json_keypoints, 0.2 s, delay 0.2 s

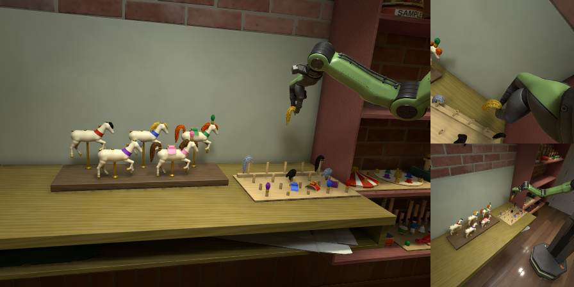R 509 -549 283, -4 -18 -98, 39 -91 15, 1, tips 15 34 124, 16 56 126, 6 44 66, -10 42 59. Base. Camera 588 582 412, 17 -95 -25, -98 -20 7
{"arm": {"points": [514.5, -527.9, 400.5, 505.0, -539.5, 281.0, 513.1, -558.7, 284.0], "thumb": [15.2, 34.3, 124.2], "index": [16.5, 56.3, 125.7], "middle": [6.3, 44.2, 66.2], "ring": [-9.7, 42.1, 58.9]}, "base": [0.0, 0.0, 0.000]}

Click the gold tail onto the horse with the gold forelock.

{"arm": {"points": [518.2, -527.7, 398.7, 508.4, -539.6, 279.3, 516.3, -558.2, 282.2], "thumb": [16.0, 39.5, 122.9], "index": [17.2, 51.1, 123.6], "middle": [6.3, 44.3, 65.7], "ring": [-9.7, 42.0, 58.4]}, "base": [82.4, 2.0, 0.047]}
